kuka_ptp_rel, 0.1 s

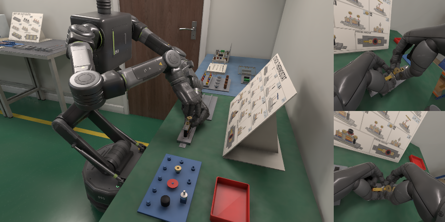R joints 69 53 -67 113 40 -93 81, 512 -269 68, 0 1 -100, 88 -48 0, 13, tips 14 31 124, 23 56 125, 7 60 127, -10 40 61, -21 40 55. L joints 66 -2 -83 60 92 -17 40, 513 -267 34, -32 -82 -47, -93 36 0, 6, tips 16 -32 124, 16 -61 125, 7 -44 65, -10 -42 57, -21 -41 52. Torso joints 254. Base. Camera 627 -962 491, -25 83 -50, 95 30 1

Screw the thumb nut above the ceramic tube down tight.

R: PTP_REL {A1 -0.04, A2 2.32, A3 0.00, A4 0.81, A5 1.54, A6 5.41, A7 -6.20}
R: GRIP(14.7)
R: SET_thumb({thumb_x 0.3, thumb_y -1.5, thumb_z 0.0})
R: SET_index({index_x 0.1, index_y 1.0, index_z -0.1})
R: SET_middle({middle_x 0.4, middle_y 1.3, middle_z -0.1})
R: SET_ring({ring_x 0.0, ring_y 0.0, ring_z 1.2})
L: GRIP(0.0)
